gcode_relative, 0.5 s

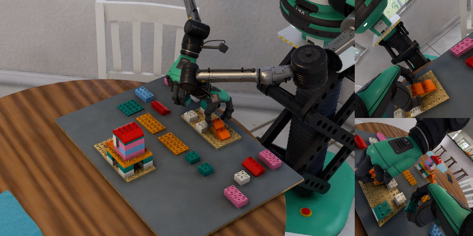R 489 -109 75, -1 -1 -100, 90 43 -1, 27, tips 15 25 124, 24 67 125, 6 67 126, -10 43 56, -22 42 51. L 460 26 60, 0 0 -100, 100 -1 0, 38, tips 14 -19 124, 23 -72 125, 6 -72 124, -10 -42 57, -22 -41 51. Base. Camera 1376 1079 1162, -46 -64 -62, -81 58 1

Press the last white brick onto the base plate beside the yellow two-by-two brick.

T1 G91 G1 X3.6 Y33.8 Z-7.9 A0.4 B-0.3 C-22.2 S11.9
T1 M100 (thumb) 0.4 -4.4 1.1
T1 M100 (index) 0.9 1.8 0.4
T1 M100 (middle) 0.3 2.0 0.5
T2 G91 G1 X25.3 Y71.9 Z33.3 A0.2 B0.2 C31.0 S40.6
T2 M100 (thumb) -0.3 -0.5 1.0
T2 M100 (index) 0.0 -1.0 0.0
T2 M100 (middle) 0.0 -1.0 1.0
T2 M100 (ring) 0.2 1.5 7.7
T2 M100 (little) 0.4 1.3 7.7
